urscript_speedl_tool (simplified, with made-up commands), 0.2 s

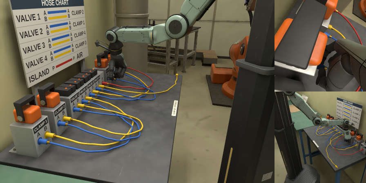R -141 421 1153, -25 90 -35, 40 42 81, 0, tips 19 49 127, 30 74 130, 8 55 75, -14 52 67. Base. Camera 462, 0 39 92, 100 0 0

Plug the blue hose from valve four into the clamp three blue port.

speedl(in_tool([0.033, -0.007, 0.002, 0.02, -0.01, 0.16]), a=5)
rq_move(255)
set_thumb([0.000, 0.000, 0.000])
set_index([0.000, 0.000, 0.000])
set_middle([0.000, 0.000, 0.000])
set_ring([0.000, 0.000, 0.000])
set_base([0.000, 0.000, 0.00])
